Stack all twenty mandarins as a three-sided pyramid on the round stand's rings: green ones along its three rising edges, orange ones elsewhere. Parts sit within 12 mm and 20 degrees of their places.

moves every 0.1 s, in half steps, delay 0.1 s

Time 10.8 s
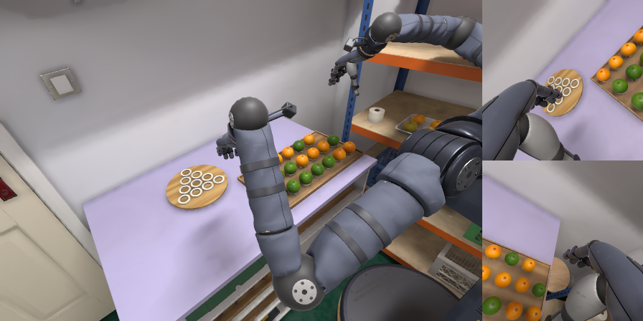C538 R583591461500600500459500591096t515488623i521606624m504606625r487607622l472604602e667560466 L494603382500600500541500409096t515512623i521394624m504394625r487393622l472396602e516612308

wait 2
Li501500500r500511501l500502501
Li502500500m501500500r500542494l502524507
Lm502500500r502564467l506554496
Li502500500r503552448l507562468
Lr502525456l504539454
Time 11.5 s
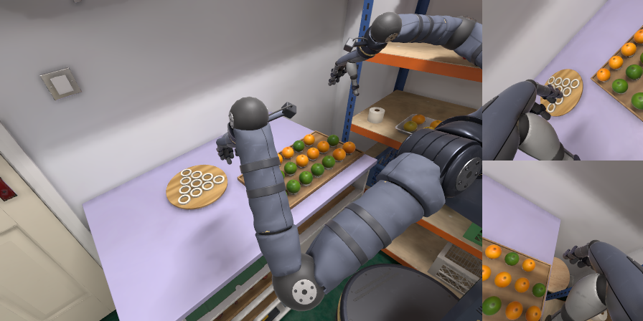C538 R582591461500600500459500591096t515488623i521606624m504606625r487607622l472604602e667560466 L494603382500600500541500409096t515512623i523395624m505394625r488449604l476436606e516612308

Ll502512462
Lr500500495
Lr500499495l501499494
Lr500500498l500500498 B500500502
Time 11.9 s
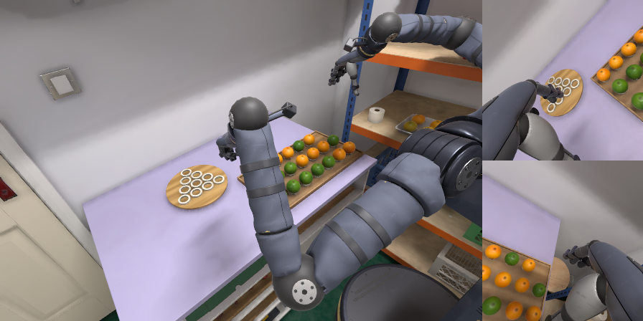C538 R582591461500600500459500591096t515488623i521606624m504606625r487607622l472604602e667560466 L494603382500600500541500409096t515512623i524395624m506394625r490461570l479461561e516612308

Lr500500498l500500499 B500500508
Lr500500498 B500500516
Lr500500498 B500500525
L499500497 B500500533
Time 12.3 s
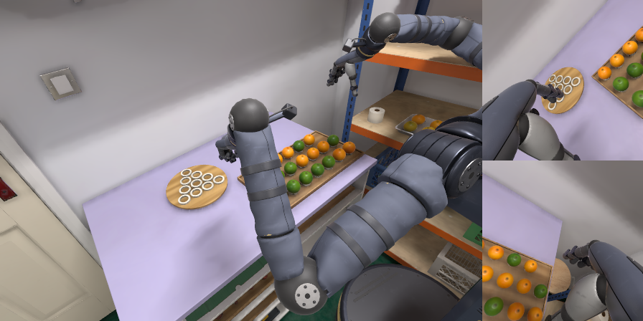C538 R579591459500600500456500590096t515488623i521606624m504606625r487607622l472604602e663560467 L493603377500600500544500410096t515512623i524395624m506394625r490460567l479461560e518612302

L499500497 B500500541
R498500499 L499500497 B500500548
Lr500499500 B500500554
R499500497 B500500560
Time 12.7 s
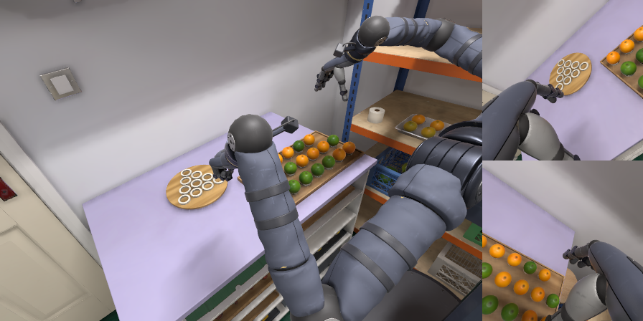C538 R567591452500600500447500585096t515488623i521606624m504606625r487607622l472604602e651560468 L490603361500600500553500415096t515512623i524395624m506394625r490460566l479461560e523612291

L501500498 B500500565
B500500571
L501500498 B500500575
B500500578
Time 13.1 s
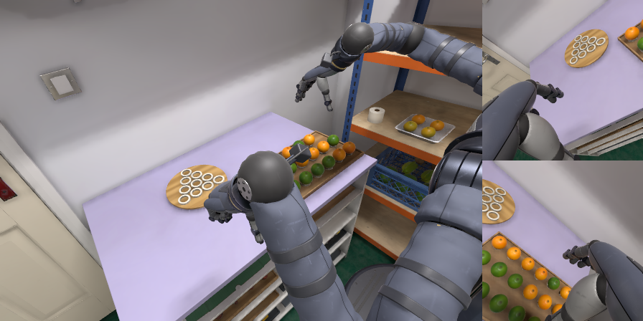C538 R547592433500600500429500571096t515488623i521606624m504606625r487607622l472604602e621560467 L491603327500600500571500429096t515512623i524395624m506394625r490460566l479461560e541613263

B500500581
R500498500 B500500583
B500500584
B500500584
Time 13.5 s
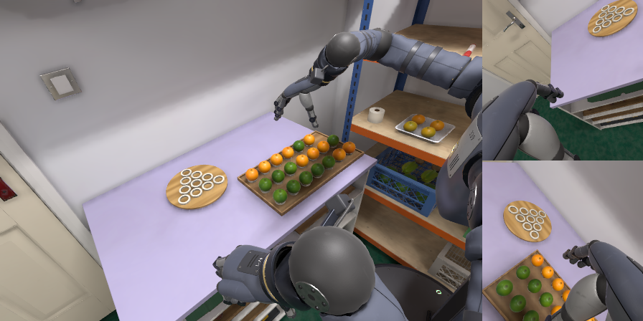C538 R529591407500600500414500552096t515488623i521606624m504606625r487607622l472604602e593560458 L501603291500600500586500448096t515512623i524395624m506394625r490460566l479461560e565613241

R501500498 B500500584
B500500583
B500500581
B500500578
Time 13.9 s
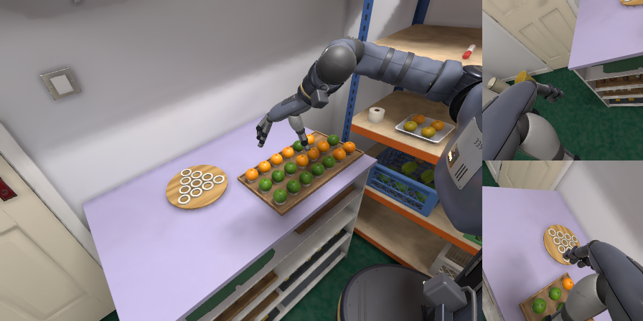C538 R518591377500600500404500529096t515488623i521606624m504606625r487607622l472604602e568560442 L520603258500600500596500471096t515512623i524395624m506394625r490460566l479461560e594613225

B500500574
B500500569
R501500503 B500500564
B500500558
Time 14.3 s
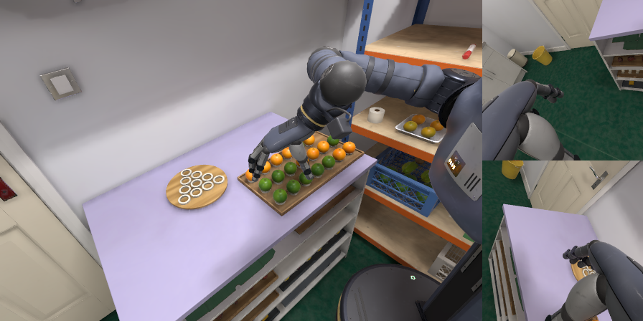C538 R515591350500600500400500508096t515488623i521606624m504606625r487607622l472604602e550560424 L542603234500600500600500492096t515512623i524395624m506394625r490460566l479461560e621613218

B500500552
B500500545
L499498502 B500500538
R501500503 B500500531
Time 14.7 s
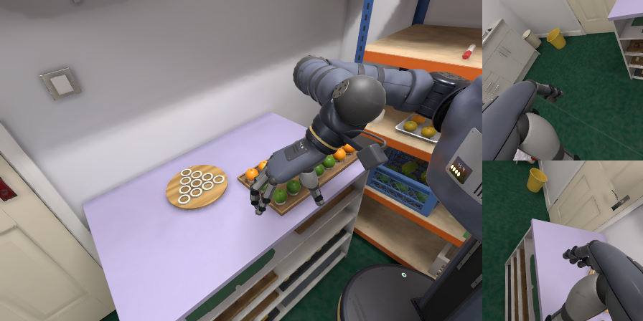C538 R517591331500600500400500493096t515488623i521606624m504606625r487607622l472604602e540560411 L560603220500600500600500507096t515512623i524395624m506394625r490460566l479461560e639613216

B500500523
L499500502 B500500514
R499498504 L498500503 B501500506
B507500501
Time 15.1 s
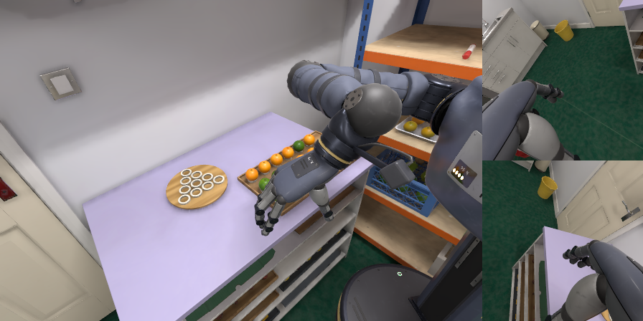C538 R518591324500600500401500487096t515488623i521606624m504606625r487607622l472604602e538560406 L568603216500600500599500513096t515512623i524395624m506394625r490460566l479461560e645613216

B519500500
B533500499
R489506498 B545500499
L489504498 B554500500
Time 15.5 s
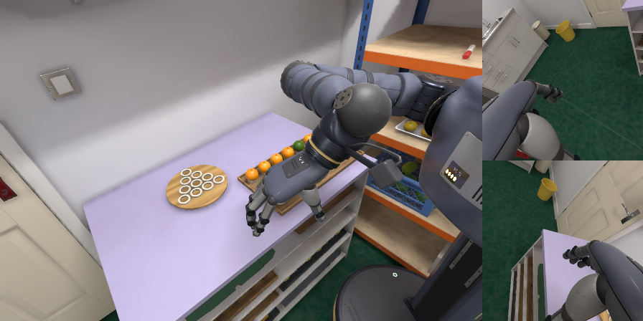C538 R509591323499600500401499487096t515488623i521606624m504606625r487607622l472604602e525560405 L559602215500600500599500513096t515512623i524395624m506394625r490460566l479461560e633613215

B560500500
B561500500
B558500500
B551500500
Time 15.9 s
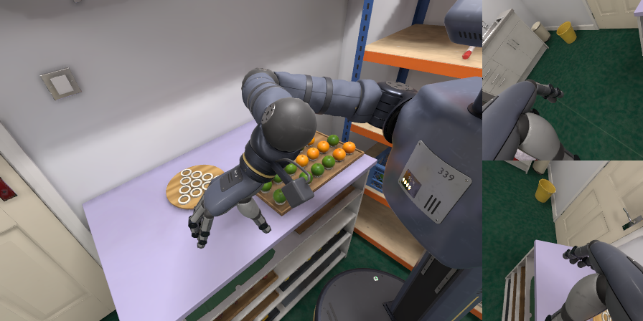C538 R483591319500600500401500487096t515488623i521606624m504606625r487607622l472604602e500560401 L533603211500600500599500513096t515512623i524395624m506394625r490460566l479461560e608612211

B541500500
B528500500
B514500500
B503500497
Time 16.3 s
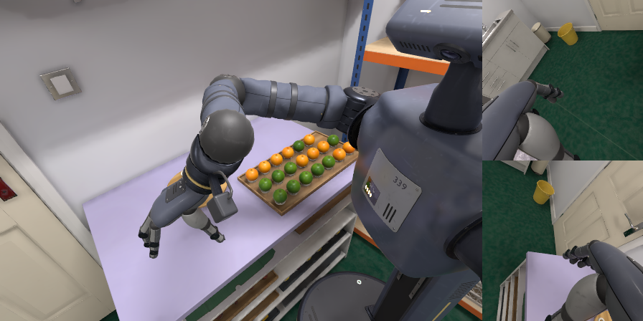C538 R467592317501600500401501487096t515488623i521606624m504606625r487607622l472604602e487560400 L517603209501600500599499513096t515512623i524395624m506394625r490460566l479461560e595612209

B499500491
B499500483
B500500474
R493502503 B500500466
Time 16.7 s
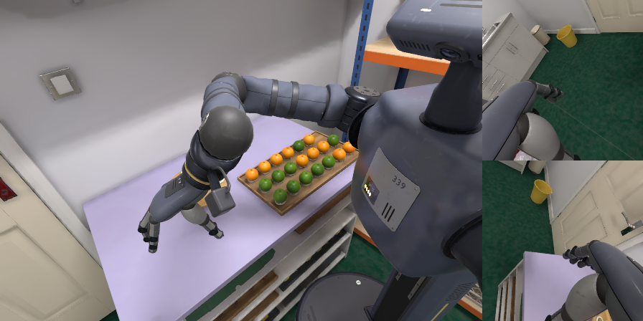C538 R467591321500600500400500490096t515488623i521606624m504606625r487607622l472604602e490560404 L514603211500600500600500510096t515512623i524395624m506394625r490460566l479461560e589612209

L496500502 B500500459
B500500452
L501498503 B500500446
R501500503 B500500440
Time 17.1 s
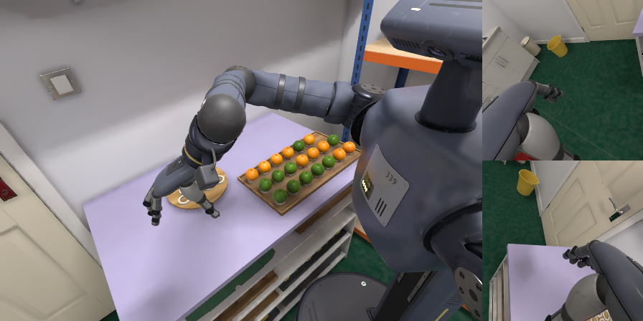C538 R465591338500600500400500503096t515488623i521606624m504606625r487607622l472604602e499560418 L497603223500600500600500497096t515512623i524395624m506394625r490460566l479461560e571612211

B500500434
B500500429
R501500503 B500500425
B500500422
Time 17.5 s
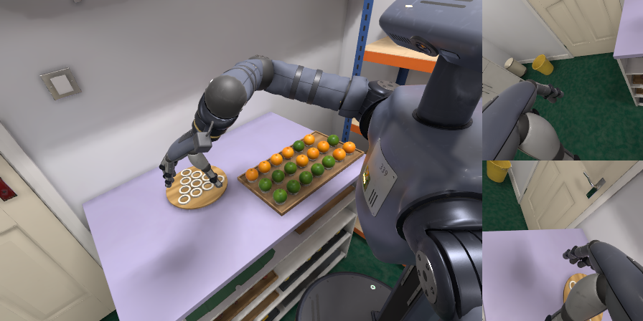C538 R467591363500600500403500523096t515488623i521606624m504606625r487607622l472604602e517560436 L475603245500600500597500477096t515512623i524395624m506394625r490460566l479461560e544612218

B500500419
B500500417
B500500416
L501498503 B500500415
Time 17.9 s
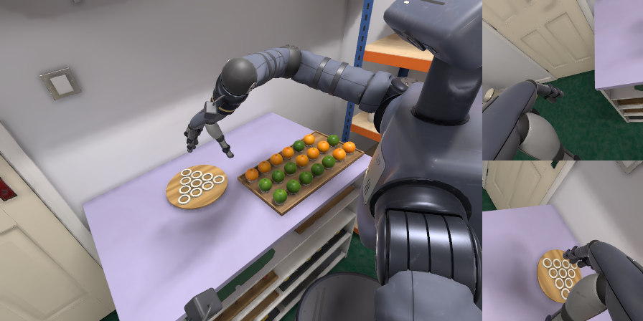C538 R475591393500600500411500546096t515488623i521606624m504606625r487607622l472604602e542560451 L455603276500600500589500454096t515512623i524395624m506394625r490460566l479461560e515612234

B500500415
B500500416
B500500418
L501500498 B500500421
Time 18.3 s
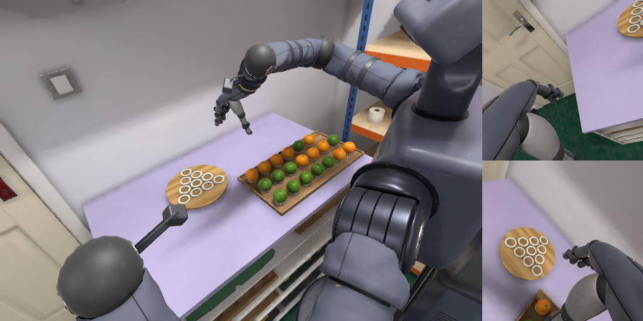C538 R492591421500600500425500566096t515488623i521606624m504606625r487607622l472604602e571560460 L442603312500600500575500434096t515512623i524395624m506394625r490460566l479461560e491612256

B500500424
B500500428
B500500433
B500500439
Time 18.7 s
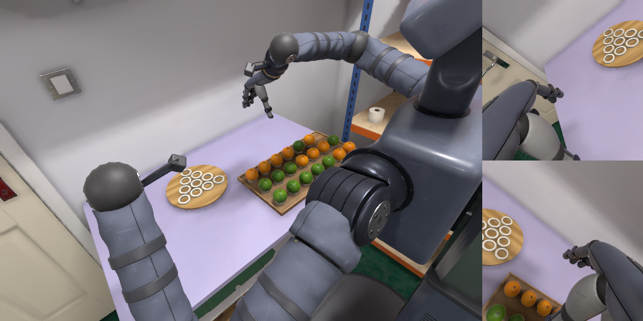C538 R512591441500600500442500581096t515488623i521606624m504606625r487607622l472604602e597560462 L440603346500600500558500419096t515512623i524395624m506394625r490460566l479461560e475612280

B500500445
R499500497 B500500451
L499500497 B500500458
R498500499 B500500465
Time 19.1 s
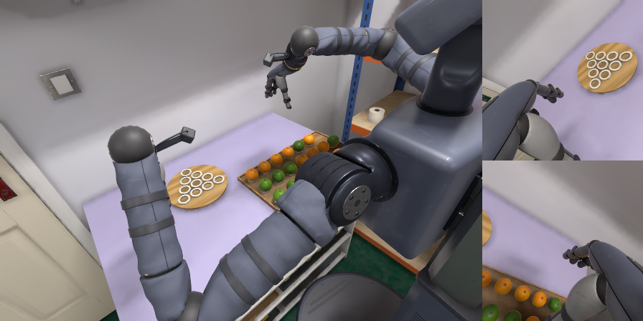C538 R528591452500600500455500590096t515488623i521606624m504606625r487607622l472604602e615560460 L442603370500600500544500410096t515512623i524395624m506394625r490460566l479461560e467612298

B500500472
B500500480
L499500497 B500500489
R498498499
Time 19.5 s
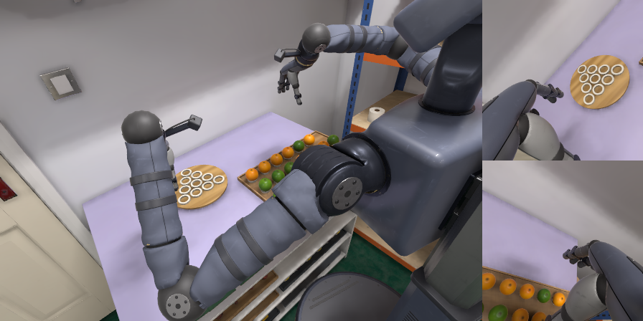C538 R537591457500600500462500593096t515488623i521606624m504606625r487607622l472604602e622560458 L445603381500600500538500407096t515512623i524395624m506394625r490460566l479461560e464612306

L499500497
hold
hold
hold
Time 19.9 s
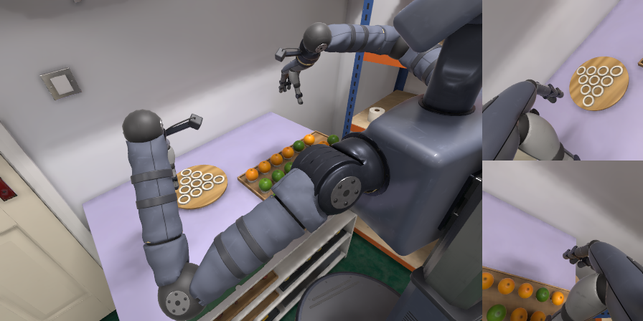C538 R537591457500600500463500593096t515488623i521606624m504606625r487607622l472604602e622560458 L445603381500600500537500407096t515512623i524395624m506394625r490460566l479461560e464612306

R511486502 L518510512500506500500t500495501i500509501m500506500
R522472507 L537524524500512500500t500488501i500515501m500512500
R536454511 L560538539500514500500i500514500m500512500
R546440513e548454493 L574546551500512500500t500487500i500511500m500512500
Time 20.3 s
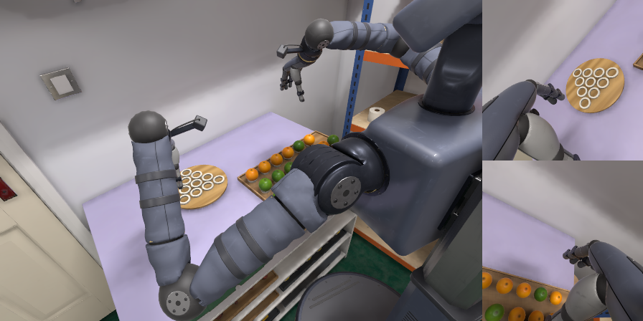C538 R540587458500600500462500593096t515488623i521606624m504606625r487607622l472604602e626557458 L450606385500600500532500405085t515504624i524407626m506402625r490460566l479461560e465614306

R554428516e555446488 L581552555500512500500t500489500i500505500m500511500
R560422518e560446485 L581554555500514500500t500493500i500504500m500505500
R556424517e558448481 L581554555501514498500t500496500m500504500
R550432516 L581554555503514499500t500493500i500504500m500502500r500500499l500500499
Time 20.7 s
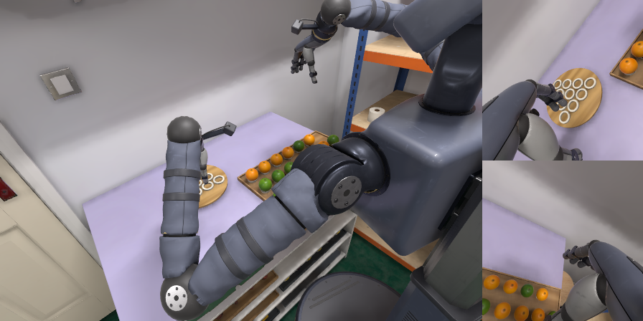C538 R551572461500600500463500593096t515488623i521606624m504606625r487607622l472604602e638546455 L467618397500600499523499403064t515493624i524414625m506413625r490460566l479461560e464612307

R540448512 L576554555502514501500t500499500i500501500l501500500
R529462510 L575552554502512501500
R516478505 L574554551501512498500e486508551
R505492503 L576558552501512498500t500501500e507568574
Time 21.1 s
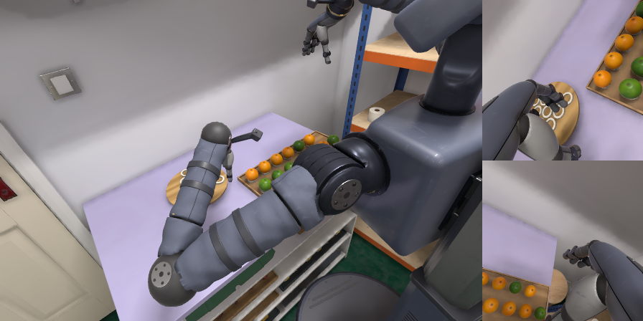C538 R559562463500600500463500593096t515488623i521606624m504606625r487607622l472604602e643542453 L483629408499600499514499401060t515491624i524416625m506415625r490460566l479461559e459607314

L577560558503514499500e520588582
L576560555503514499500e529580576
L571560549501514498500
R503500499 L564558542500514500500
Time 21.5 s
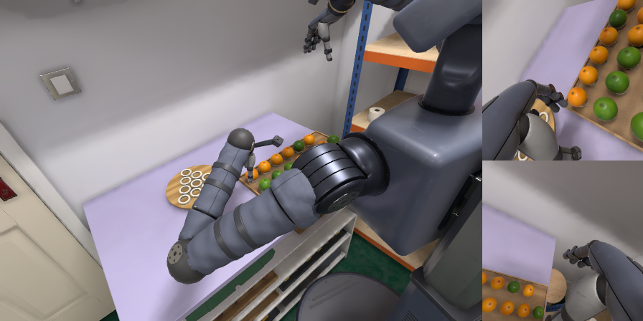C538 R559561464500600500463500593096t515488623i521606624m504606625r487607622l472604602e643542453 L499642419500600500503500400061t515491624i524416625m506415625r490460566l479461559e465625331

L547552531502512501500
L530544520502510501500
L513528509
hold
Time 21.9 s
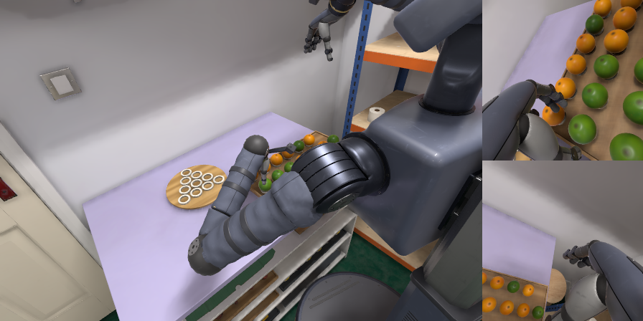C538 R559561464500600500463500593096t515488623i521606624m504606625r487607622l472604602e643542453 L508653425499600500495500400061t515491624i524416625m506415625r490460566l479461559e470632335

hold
hold
L499522502501502498500t500499500i500501500m500501500
L499544502m501500500
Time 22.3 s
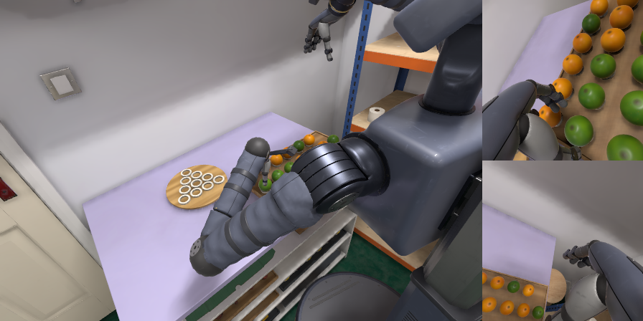C538 R559561464500600500463500593096t515488623i521606624m504606625r487607622l472604602e643542453 L508653425500600500495500400061t515491624i524416625m506415625r490460566l479461559e470632334

R498500499 L498550499t500494500i500503500m500503500
L500542500t500496500i500503500m500503500
L500526500t500489500i500511500m500512500
L500512500t500489500i500512500m500512500
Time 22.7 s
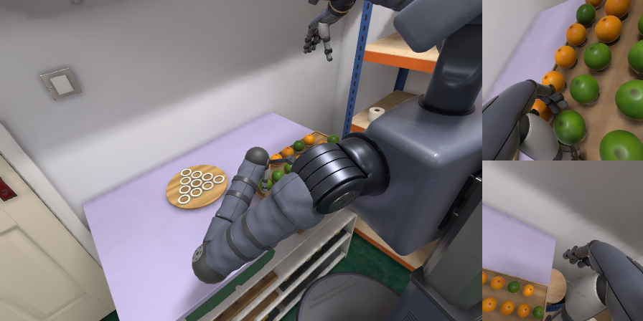C538 R559561464500600500463500593096t515488623i521606624m504606625r487607622l472604602e643542453 L508663426500600500494500400053t515487624i524419625m506418625r490460566l479461559e472634331

Lt500493500i500507500m500508500
Lt500496499i499499500m500498499
Lt501489498i499501499m500501498r500500497l500500498
L498496499t501483497i499505499m500504498
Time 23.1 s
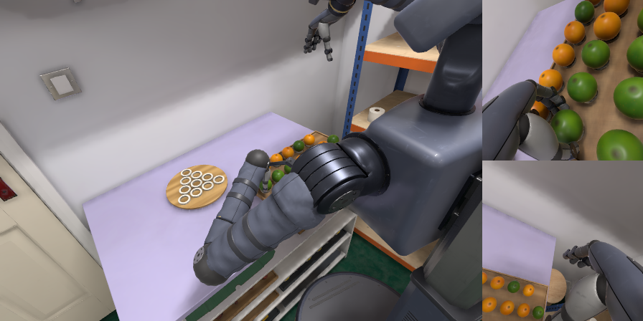C538 R559561464500600500463500593096t515488623i521606624m504606625r487607622l472604602e643542453 L508664426500600500494500400045t515484624i524424626m506423625r490460566l479461559e472634331

L497482501t501485498r500500497l501500497
L492466502t501484497i499510498m500509498r500500497l501500497
L468460498500504500500i499511498m500510498
L438462496500510500500t501484497r500500497l500500498
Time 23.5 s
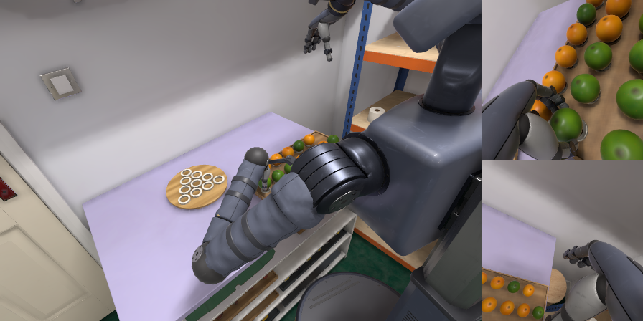C538 R559561464500600500463500593096t515488623i521606624m504606625r487607622l472604602e643542453 L507659426500600500494500400042t515481624i524424625m506423625r490460562l479461556e469631331

L413470494500512500500r500500497l500500498
L400478492500514500500
L396484491500516500500i499509499r500499497l500499498
L395488493500516500500
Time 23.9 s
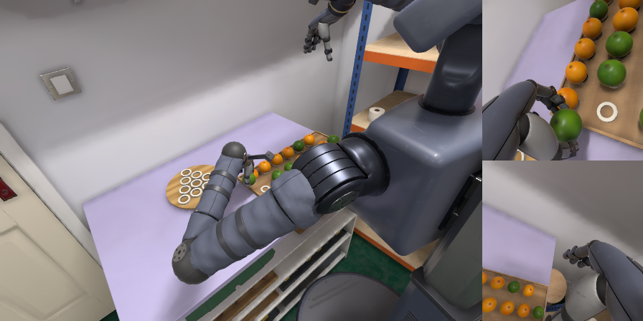C538 R559561464500600500463500593096t515488623i521606624m504606625r487607622l472604602e643542453 L488654424500600500484500401042t515482624i524425625m506424625r490460559l479461553e461617324

L395490493500516500500
L393492492500516500500r500499499l500499499
L393494492500516500500
L395496493500516500500
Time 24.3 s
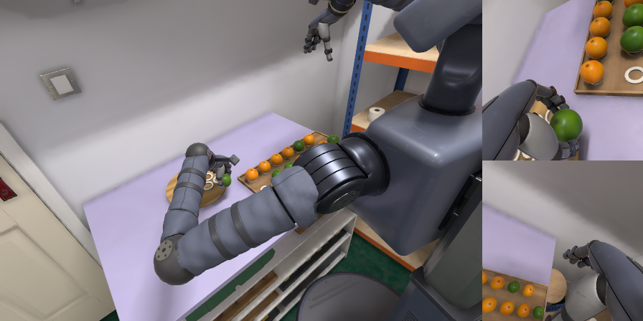C538 R559561464500600500463500593096t515488623i521606624m504606625r487607622l472604602e643542453 L465652423500600500472500404042t515482624i524425625m506424625r490459557l478459552e458609321

L396500491500516500500r499499499l500499499
L397502493500516500500
L402504493499516502500
L413508494501516503500
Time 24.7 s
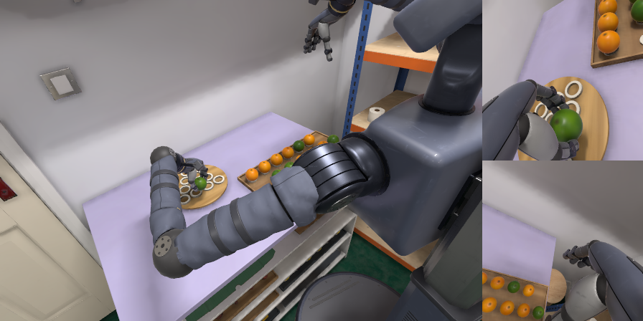C538 R559561464500600500463500593096t515488623i521606624m504606625r487607622l472604602e643542453 L443652421501600500461501408042t515482624i524425625m506425625r490458556l478458551e458611328

L434512495501514503500
L454512497499510502500
L475508498499506502500
hold
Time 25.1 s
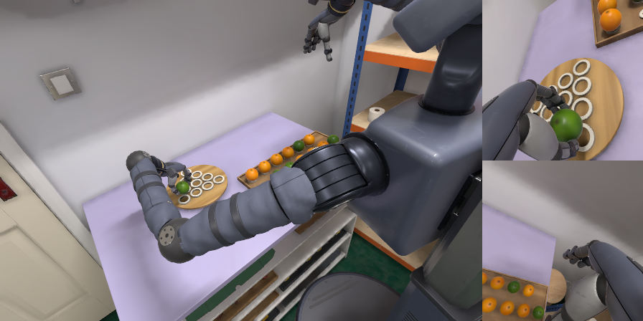C538 R559561464500600500463500593096t515488623i521606624m504606625r487607622l472604602e643542453 L430654420501600500453501412042t515482624i524425625m506425625r490458556l478458551e458612335

hold
hold
hold
L502516497
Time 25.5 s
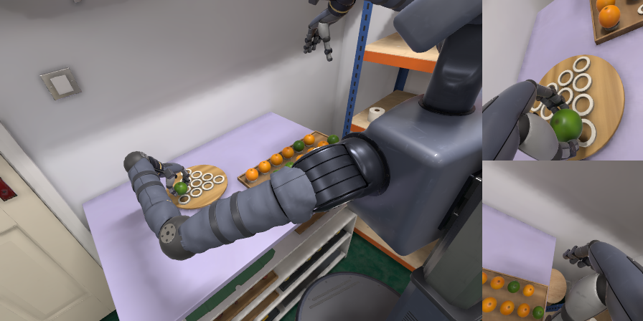C538 R559561464500600500463500593096t515488623i521606624m504606625r487607622l472604602e643542453 L429655420500600500453500412042t515482624i524425625m506425625r490458556l478458551e458612335

L502534494
L501538496
L501530498t500487498i500507499m500506499r500499500
L502518501t500496500i500502500m500502500
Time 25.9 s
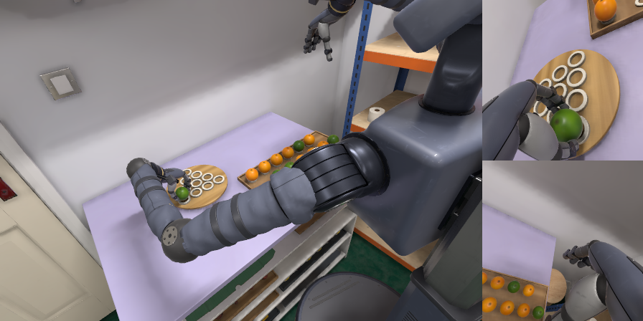C538 R559561464500600500463500593096t515488623i521606624m504606625r487607622l472604602e643542453 L429662419500600500453500412042t515482624i524425625m506424625r490458556l478458551e459615335

L502510501t500501500i500499500m500499500r500501500
Lt500502500i499498500m500498500r500501500
Lt500502500i500496500m500497500
L501498498t500503500i500496500m500496500
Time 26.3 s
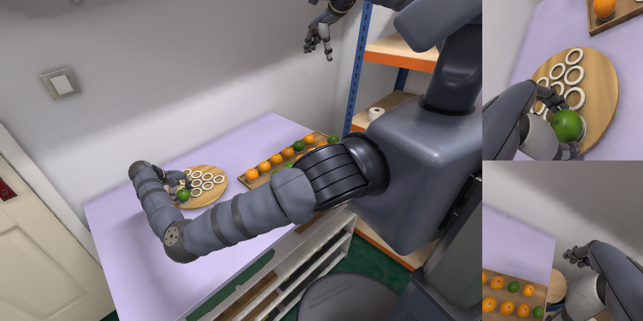C538 R559561464500600500463500593096t515488623i521606624m504606625r487607622l472604602e643542453 L430663419500600500453500412048t515485624i524422625m506422625r490458556l478458551e459615335

L500492500t500504500i500496500m500496500r500500503l500502504
L502478501r500501503l500501503
L508466503t500502500r500501507l501502506
L528462511500496500500l501500503
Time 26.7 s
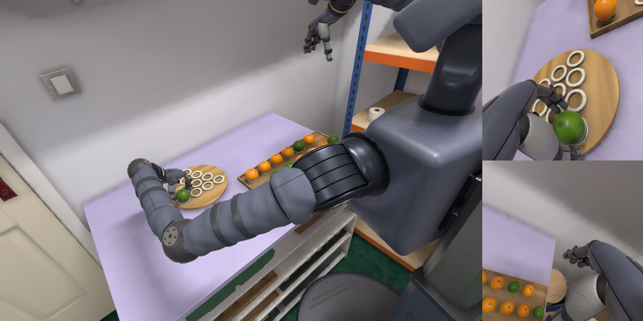C538 R559561464500600500463500593096t515488623i521606624m504606625r487607622l472604602e643542453 L430659419500600500453500412055t515488624i524419625m506418625r490459560l478460554e458614334

L555466522500494500500t500503500i500497500m500497500l500500503
L576472530500492500500r500500502l500500502
L589478536501490498500r500500502
L595484538501488498500r500500502
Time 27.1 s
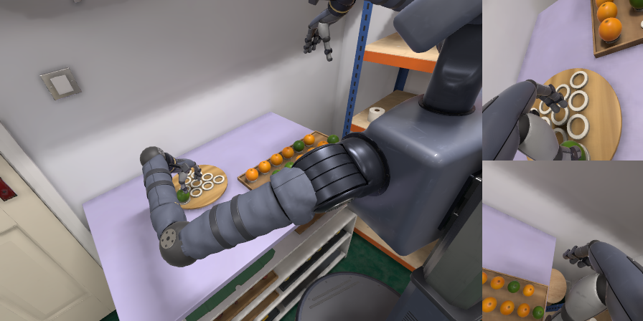C538 R559561464500600500463500593096t515488623i521606624m504606625r487607622l472604602e643542453 L445653426500600500458500409060t515491624i524416625m507416625r490460564l478460558e458614332

L595490538500488500500r500500502l501500501
L595492538500488500500
L595492538501488498500
L595494538501490498500l500501501
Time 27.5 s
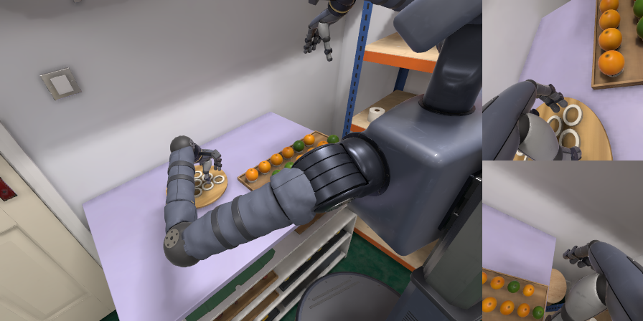C538 R559561464500600500463500593096t515488623i521606624m504606625r487607622l472604602e643542453 L463651433500600500465500406061t515491624i524416625m507416625r490460566l479460559e459616333

L595496538500490500500
L594496540500488500500
L595498538500488500500
L595500538500490500500
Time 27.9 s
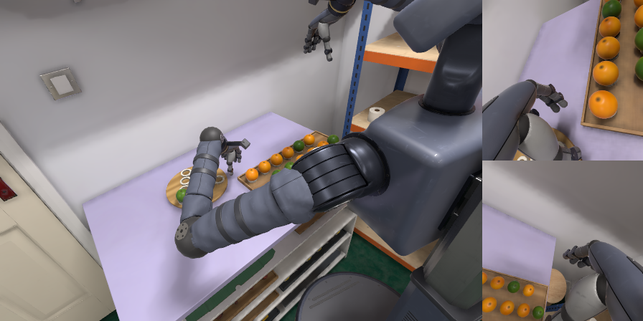C538 R559561464500600500463500593096t515488623i521606624m504606625r487607622l472604602e643542453 L485650442500600500474500403061t515491624i524416625m507416625r490460566l479461560e464623344

L593504537501490498500
L587506535501488498500
L579506533500488500500
L560510525500490500500
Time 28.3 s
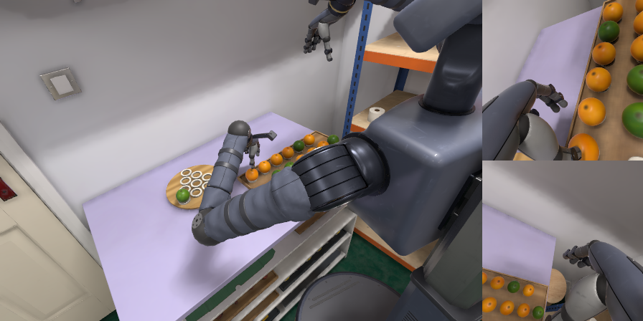C538 R559561464500600500463500593096t515488623i521606624m504606625r487607622l472604602e643542453 L504651450500600500483500402061t515491624i524416625m507416625r490460566l479461560e471630356

L542512516500492500500
L522510507
hold
hold
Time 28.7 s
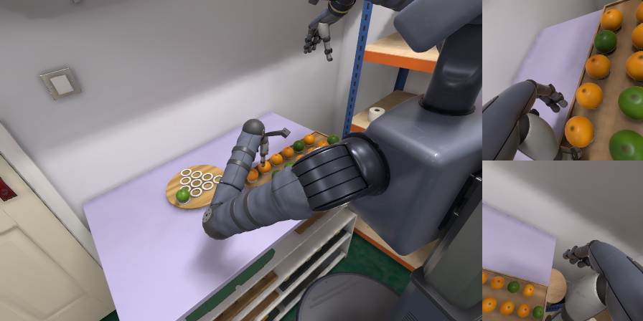C538 R559561464500600500463500593096t515488623i521606624m504606625r487607622l472604602e643542453 L510653452500600500486500401061t515491624i524416625m507416625r490460566l479461560e474632360

hold
L500522500t500499500
L500546500
L498552499t500495500i500503500m500503500r500500499l500500499
L498542499t500497500r500501500l501500500
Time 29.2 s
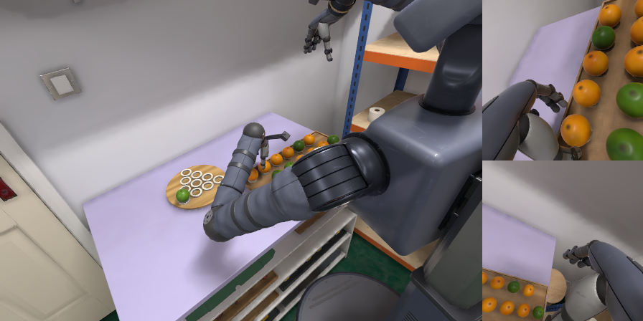C538 R559561464500600500463500593096t515488623i521606624m504606625r487607622l472604602e643542453 L510659452500600500486500401060t515491624i524416625m507416625r490460566l479461560e475635357

L500526500t500489500i500511500m500511500r500501500
L500512500t500489500i500512500m500512500r500500501
Lt500489500i500511500m500511500
L501502498t501497499i500500499m500499499r500499500
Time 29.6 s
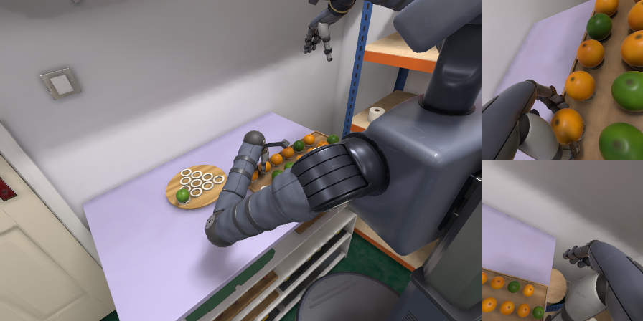C538 R559561464500600500463500593096t515488623i521606624m504606625r487607622l472604602e643542453 L509664452500600500486500401046t515484625i524423626m507424626r490460566l479461560e476636356

L501500498t501490498i499502499m500501498r500500497l500500498
L501496498t502484497i499505499m499505498l500500497
L500482500i499508499r500500497
L497464501500502500500t501484497i499511498m500510498r500500497l501500497
